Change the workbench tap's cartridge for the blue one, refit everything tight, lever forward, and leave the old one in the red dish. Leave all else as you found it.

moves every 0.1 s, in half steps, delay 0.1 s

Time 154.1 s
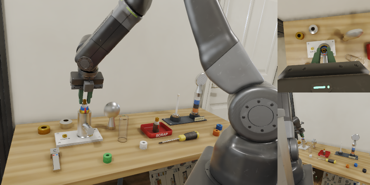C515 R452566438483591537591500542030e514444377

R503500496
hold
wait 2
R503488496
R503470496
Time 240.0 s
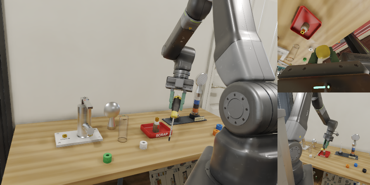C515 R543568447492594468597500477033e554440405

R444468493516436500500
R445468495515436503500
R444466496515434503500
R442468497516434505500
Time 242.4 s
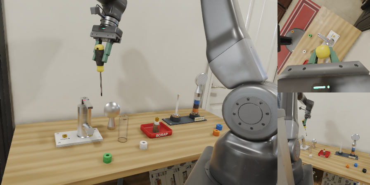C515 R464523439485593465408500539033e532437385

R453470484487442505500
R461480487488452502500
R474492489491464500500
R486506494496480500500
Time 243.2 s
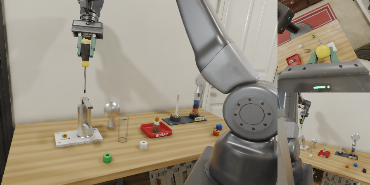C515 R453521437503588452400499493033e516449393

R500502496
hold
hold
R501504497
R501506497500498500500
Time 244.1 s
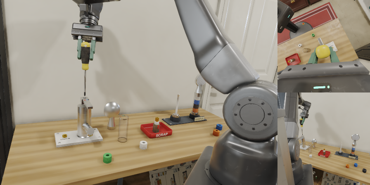C515 R453524437504588453400500491033e515450394

R502512495
R502510495
hold
hold
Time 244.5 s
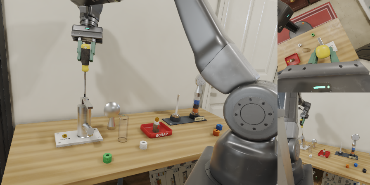C515 R453525437503588453400499491033e515450394

R500510496500508500500
R500510496500520500500
R500510496500538500500
R500508496502552499500
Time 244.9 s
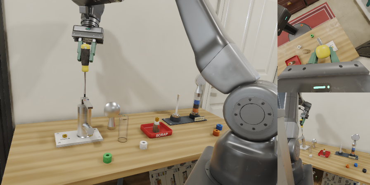C515 R452525437499588452400500502033e516449394

R500508496502558499500
R498508496500560500500
R498508496500560500500
R498508496499560498500
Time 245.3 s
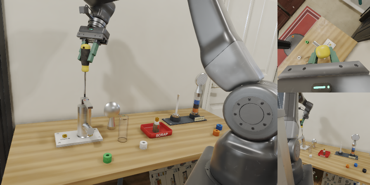C515 R452525437479588457410499543033e523444391

R498508496501560497500
R499508498499560498500
R501508497499560498500
R501508497499560498500
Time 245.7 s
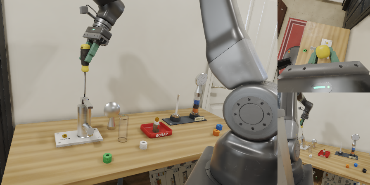C515 R452525437462588470436499577033e531438385

R501508497501558497500
R501508497499558498500
R501510497499560498500
R501510497499560498500
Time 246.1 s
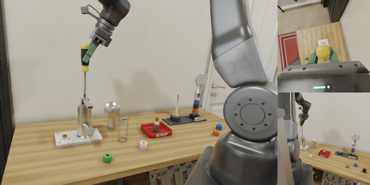C515 R451525438453587489475499597033e537433378

R501510497499560498500
R501510497499560498500
R501510497499560498500
R501510497499560498500
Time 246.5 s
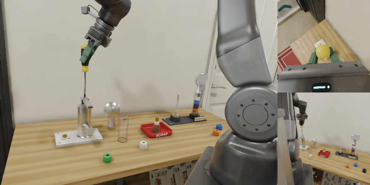C515 R451525438452587510519499598033e541431372

R503510496499560498500
R503510496497560499500
R504510498497560499500
R503510496497560499500
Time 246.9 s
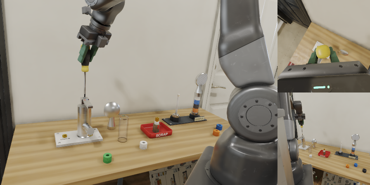C515 R451525439461587529559499581033e541430368

R503510496499560498500
R503510496498560501500
R505510497498560501500
R504510498498562501500
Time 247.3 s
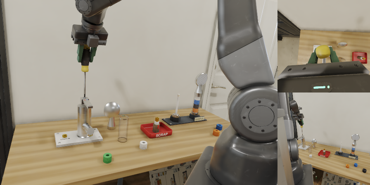C515 R452525439477588542587499550033e537431366

R503510496500562500500
R503510496500560500500
R505510497501548502500
R504510498501534502500
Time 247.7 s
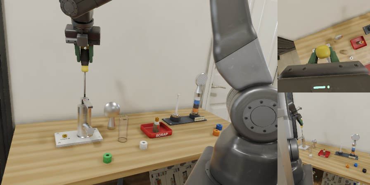C515 R452525439496588548599499511033e530434367

R504510498500520500500
hold
hold
R503510496501504502500
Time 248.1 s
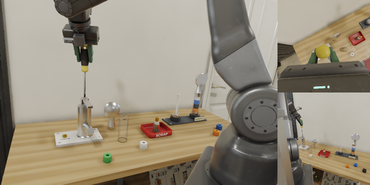C515 R452525439500588548600499501033e527435367

R503510496500500500500
R501510497500496500500
R501510497500494500500
R501510497498494501500
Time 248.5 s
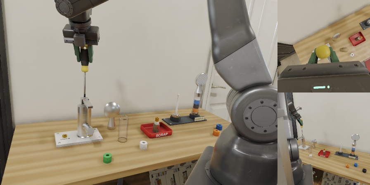C515 R452525439499587548600499503033e527435367

R501508497498496501500
R501500497
R503490496500498500500
R503484496
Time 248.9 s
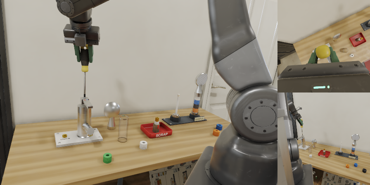C515 R452525439498588548600499506033e528435367

R502482495
R502490495
hold
hold
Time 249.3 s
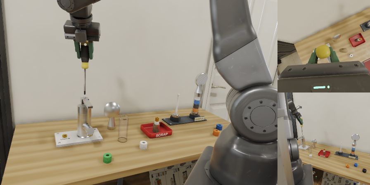C515 R452522439497588548600499507033e530434366

R501494497
R501486497
R503478496500502500500
R506474494498502501500
R522486495493506499500
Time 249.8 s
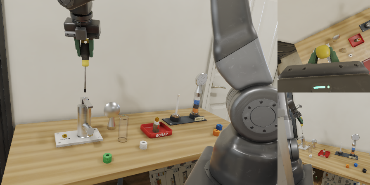C515 R452519439498588548600499506033e531433366

R542506498487512500500
R564530500478518501500
R581548500470524500500
R590558500465528503500
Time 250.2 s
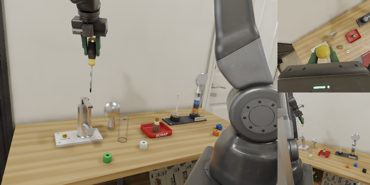C515 R461520440501592539600500498033e535432367

R595560499464528505500
R595558499465528507500
R595558499466528509500
R592560499466528509500
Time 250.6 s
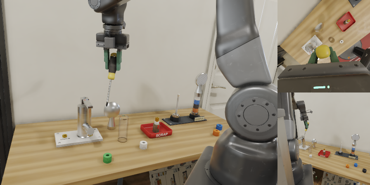C515 R481532440503599513597500478033e540431372

R591558501467528511500
R590558502468528512500
R590556502469528514500
R590556502470528516500
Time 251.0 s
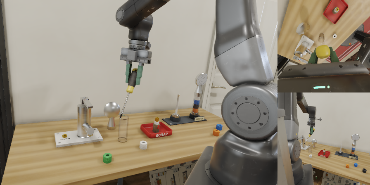C515 R500545442494599488591500457033e544432380

R588554503469528519500
R588556503470528520500
R587554506473528521500
R587554506474528523500
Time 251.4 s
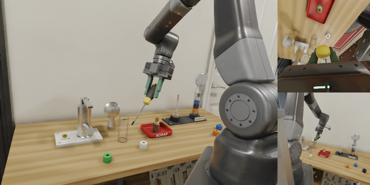C515 R519557443476592469579500439033e550435394

R587554506475528525500
R588554508477528526500
R589552509477528526500
R587552510478528527500
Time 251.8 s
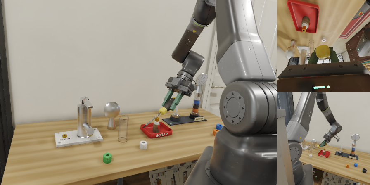C515 R538569445452578460565501424033e561444413

R584552510481528528500
R575550510485524526500
R563550507489520522500
R541560505492514515500
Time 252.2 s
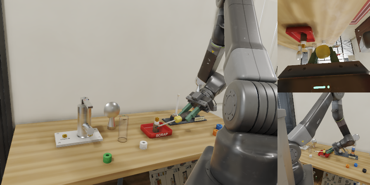C515 R556580448430560462548500412033e581459430

R523570501496508509500
R509572500
R504564498
R501546497
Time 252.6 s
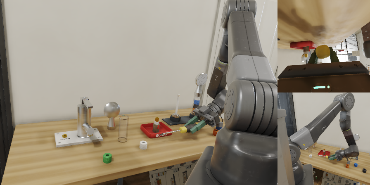C515 R562593449423552465542500409033e590473441

R501530497
R502518495
R501510497
R501504497
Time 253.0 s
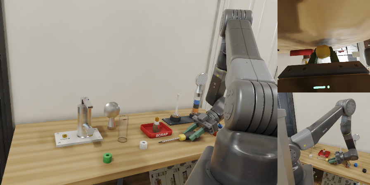C515 R562601449423553465542500409033e591479444

hold
hold
R501502497500500500523
hold
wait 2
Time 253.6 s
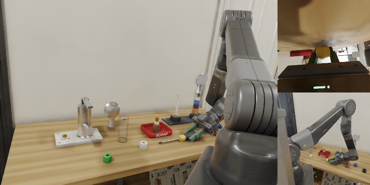C515 R562601449423553465542500409033e591480445

hold
hold
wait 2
R501500497504500491500
R501500497509500479500
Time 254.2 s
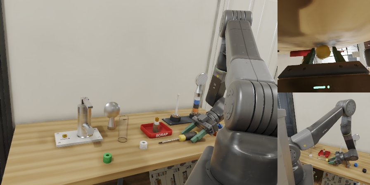C515 R562601449423553465542500409056e591480445

R503500496516502466500
R504500498519502456500
R504500498521500450500
R504502498522500448500
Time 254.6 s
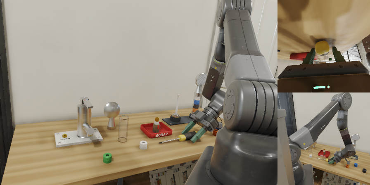C515 R562601449437572472541500409056e584469439

R505504497522500448500
R506506499523500449500
R506510499525500448500
R504510500523500449500
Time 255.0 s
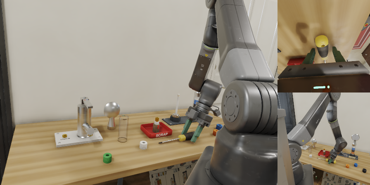C515 R563602449469594485541499409056e568457429

R503506501518500461500
R502504499514500475460
R502504499509500486460
R501504497502500495460
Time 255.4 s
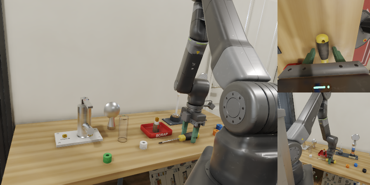C515 R564603450497600499541500409056e554454425

hold
R501502497500500500500
hold
R501500497500500500460
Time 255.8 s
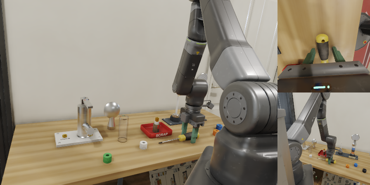C515 R564603450500600500541500409045e553455425

R501500497500500500490
R501500497500500500490
R501502497500500500490
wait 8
R500486496
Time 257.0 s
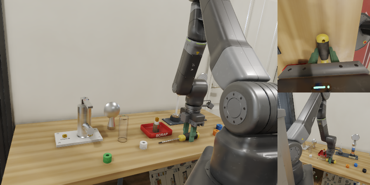C515 R564603450500600500541499409033e553455425

R500468496
R501440497
R501416497
R501398497
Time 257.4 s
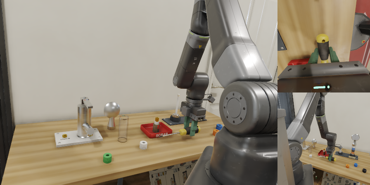C515 R563594450500600500541500409033e554449419

R501396497
R499404507
R498418517
R493440538
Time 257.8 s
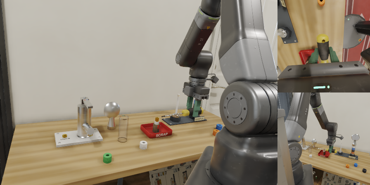C515 R563572451500600500541500409033e559436399

R489462560501498502500
R485478583
R483482595499500503500
R481482601499498503500
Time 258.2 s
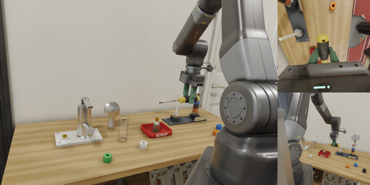C515 R560564466499600500541500409033e560436398

R481482601
R481482601
R479480602501498502500
R481480601
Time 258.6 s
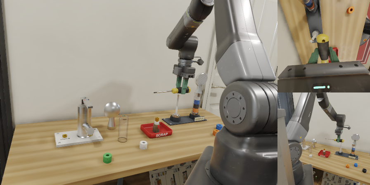C515 R556560489498600499542500409033e558442410

R480482599
R481482596501498502500
R482486589
R487504570
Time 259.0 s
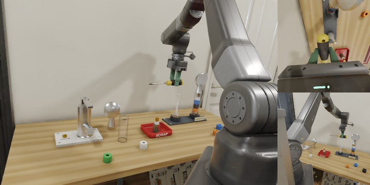C515 R551556511497600498544500410033e555452423

R491526550501500502500
R494558528
R498586510
R500604500
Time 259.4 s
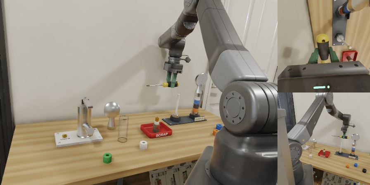C515 R549564521497600498544500410033e554463433

R501608497
R500608496
R500604496
R500590496
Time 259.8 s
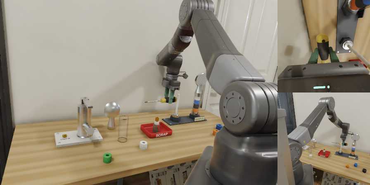C515 R549588521497600498544500410033e552473441

R500574496
R502550495
R503530496
R501514497
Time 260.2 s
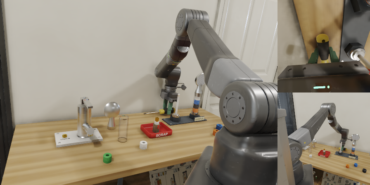C515 R549602521497600499544500410033e551482446

R501508497
hold
hold
R500502496500500500523
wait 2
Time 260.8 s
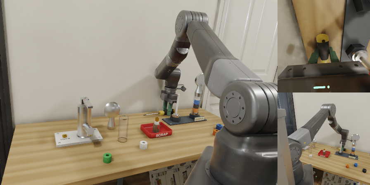C515 R549603521497600499544500410033e551484447

hold
hold
hold
hold
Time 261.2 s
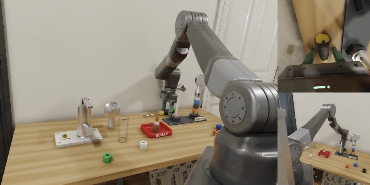C515 R549604521497600498544500410056e550484447

hold
R501484497
R501464497
R503434496
R501410497
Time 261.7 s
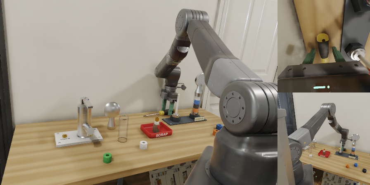C515 R549600521497600498544500410056e551481446

R501394497
R500390496
R500392491
R497400486500498500540
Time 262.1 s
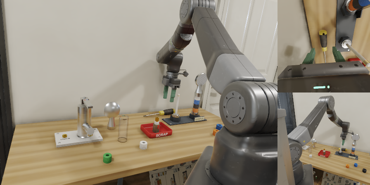C515 R549579521497600499544500410056e552470439

R490420469500494500540
R483442448500490500540
R474456425500486500540
R467464409500482500531
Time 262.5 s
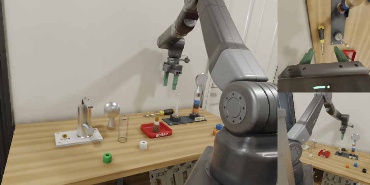C515 R547561515497600499548500412079e553458429

R464466399499482498500
R465466396499482498500
R465466396502480499500
R465466396502480499500
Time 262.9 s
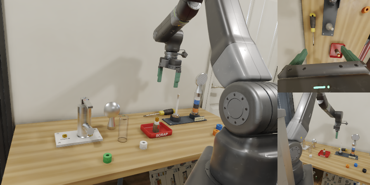C515 R540553495498600499559500419110e551445412

R463466397499482498500
R464466399499482498500
R463466397500480500500
R463464397500480500500
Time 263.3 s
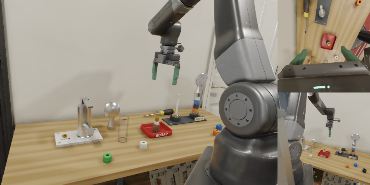C515 R532546473499600499570500428110e551435394

R465464396500482500500
R464466399500482500500
R467470409500482500500
R472474422500486500500
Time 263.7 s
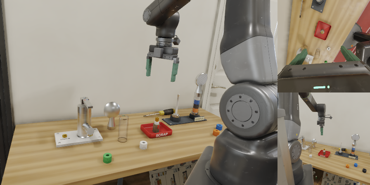C515 R525538452500600500579501439110e555428375

R482482444500490500500
R489490463
R495496482498498501500
hold
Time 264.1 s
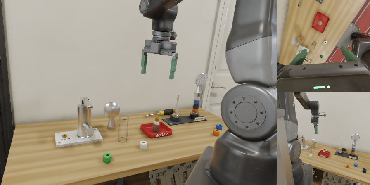C515 R520534440500600501584501446110e560426365

hold
R500500496
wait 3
R498500496
hold
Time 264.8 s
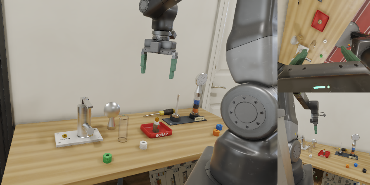C515 R520534439499600500584500446110e560426365

hold
hold
hold
hold
